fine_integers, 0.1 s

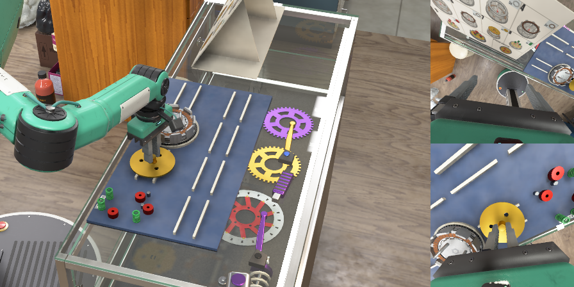R 494 -224 47, 0 0 -100, -58 -82 0, 17. L 560 289 304, 0 0 -100, 0 -100 0, 110. Base. Camera 625 -1501 1170, 1 76 -65, 100 0 2
49437,-22381,4722,-29914,9495,-20,1659,55984,28915,30428,31405,18,-40,11000,0,0,0

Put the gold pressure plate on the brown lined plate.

49577,-22021,6245,-29932,9427,-14,0,55951,28919,30454,31403,17,-47,11000,14,20,4
